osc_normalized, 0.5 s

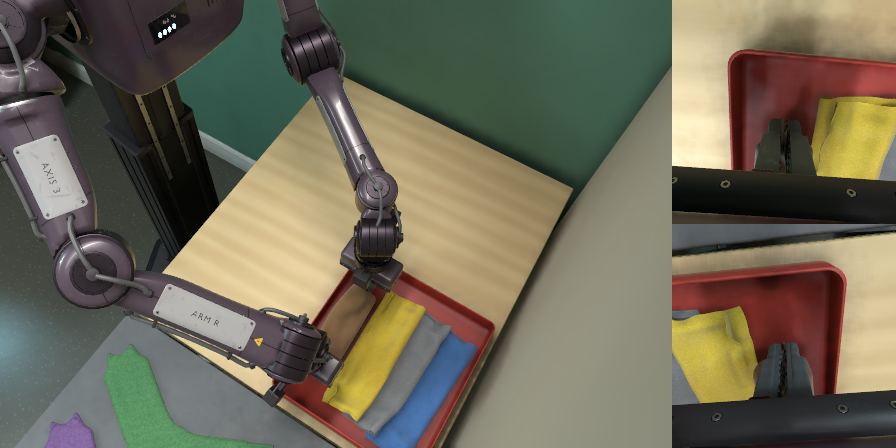R 511 -163 851, -2 14 -99, -99 -13 0, 4. L 482 33 848, -1 1 -100, 99 13 -1, 6. Base. Camera 722 -386 1957, -30 38 -88, 76 64 2

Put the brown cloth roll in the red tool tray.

[-0.002, 0.002, -0.034, 0.000, 0.000, 0.000, 0.92, 0.000, 0.002, -0.031, 0.000, 0.000, 0.000, 0.92, 0.000, 0.000, 0.000]
